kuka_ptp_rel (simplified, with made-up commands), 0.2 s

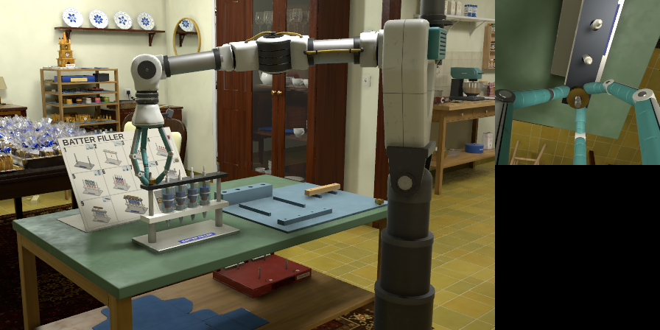R joints 90 -7 -104 32 -79 82 79, 657 126 187, -1 1 -100, -76 65 1, 22, tips 0 -17 198, 17 5 199, -12 12 199. Torso joints 462. Base. Camera -200 1322 507, 42 -89 -19, -90 -43 0

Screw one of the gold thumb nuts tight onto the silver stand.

GRIP(54.3)
SET_middle({middle_x -0.7, middle_y -1.3, middle_z -0.1})
